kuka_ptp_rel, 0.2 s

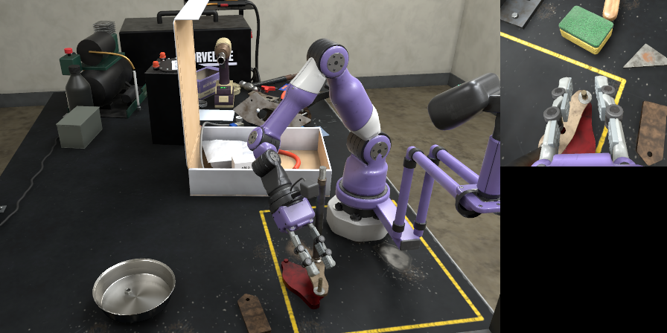R joints -13 25 123 -61 29 111, 170 250 103, -35 70 -62, 90 44 0, 25. Camera 385 883 658, -12 -87 -48, -99 14 0

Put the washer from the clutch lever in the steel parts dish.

PTP_REL {A1 0.16, A2 2.34, A3 0.27, A4 1.17, A5 -1.17, A6 -2.64}
